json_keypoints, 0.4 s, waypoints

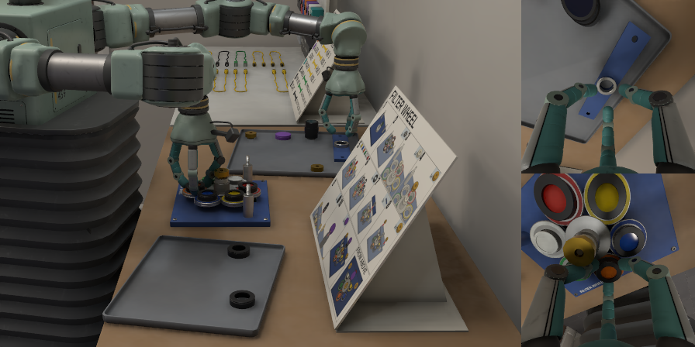R 361 -3 46, 1 0 -100, -76 -65 -1, 33, tips 0 -23 145, 21 13 146, -21 13 146. L 621 423 58, 0 0 -100, 40 92 0, 37, tips 0 27 147, 23 -13 146, -22 -13 146. Base. Camera 753 -1381 573, -17 93 -33, 98 19 1
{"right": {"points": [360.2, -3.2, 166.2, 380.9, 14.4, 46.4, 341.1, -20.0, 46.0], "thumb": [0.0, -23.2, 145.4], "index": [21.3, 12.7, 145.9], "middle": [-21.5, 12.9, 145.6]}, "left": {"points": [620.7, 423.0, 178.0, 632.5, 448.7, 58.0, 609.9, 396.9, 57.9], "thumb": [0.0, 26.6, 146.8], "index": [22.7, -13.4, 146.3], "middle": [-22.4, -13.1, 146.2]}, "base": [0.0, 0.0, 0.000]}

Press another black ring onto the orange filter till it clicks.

{"right": {"points": [360.3, -3.3, 160.1, 374.9, 8.9, 40.1, 346.1, -16.0, 40.1], "thumb": [0.0, -12.0, 140.9], "index": [6.3, 3.7, 138.0], "middle": [-7.2, 4.3, 138.5]}, "left": {"points": [621.2, 423.0, 177.5, 633.0, 449.0, 57.5, 610.3, 396.9, 57.5], "thumb": [0.0, 26.8, 146.9], "index": [22.3, -13.5, 146.4], "middle": [-22.1, -13.2, 146.1]}, "base": [0.2, 0.0, 0.000]}
